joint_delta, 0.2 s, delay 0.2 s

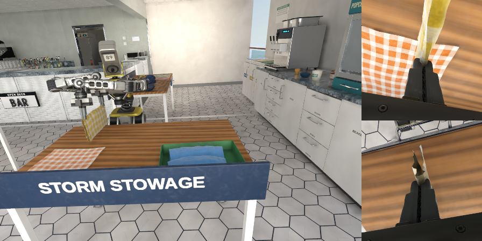R joints 106 25 -78 127 113 -96 104, 263 -50 984, 0 0 -100, -1 100 0, 2. L joints 100 -4 -81 55 83 -96 58, 543 -49 986, 21 0 -98, -1 100 0, 2. Torso joints 320. Base. Camera 1621 593 1377, -93 -4 -38, -2 100 -6

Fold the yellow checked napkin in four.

R521468515472525492512498 L512526512526508480500498 B500500500
